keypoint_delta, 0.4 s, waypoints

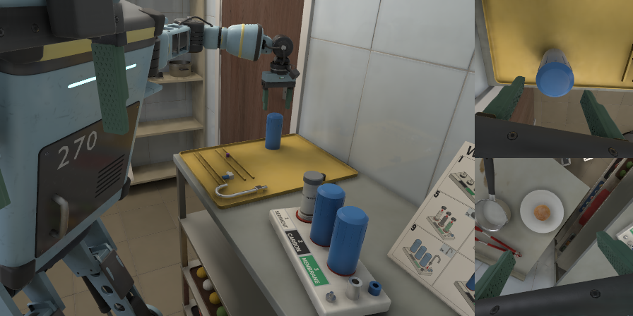R -120 104 221, 0 100 0, 30 0 95, 110. L 154 370 1181, 0 100 0, -96 0 -27, 76. Base. Camera 536, 2 44 90, 100 -4 0

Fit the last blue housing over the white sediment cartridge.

R500500500 L499561499501501500501501500 B500500500
